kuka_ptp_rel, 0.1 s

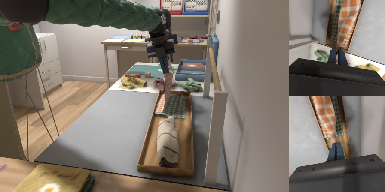R joints 97 36 -103 99 -96 70 -22, 853 -102 222, 23 8 -97, 97 -7 22, 3. L joints 90 37 -94 96 -98 73 -34, 868 97 219, 21 -13 -97, -97 7 -22, 8. Torso joints 713. Base. Camera 875 -1063 494, -11 92 -38, 99 12 -1

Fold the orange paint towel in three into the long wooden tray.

R: PTP_REL {A1 -0.38, A2 -0.21, A3 -0.12, A4 -0.66, A5 -0.58, A6 -0.50, A7 -0.25}
R: GRIP(4.8)
L: PTP_REL {A1 -0.26, A2 -0.28, A3 -0.21, A4 -0.53, A5 -0.79, A6 -0.52, A7 -0.11}
L: GRIP(4.1)
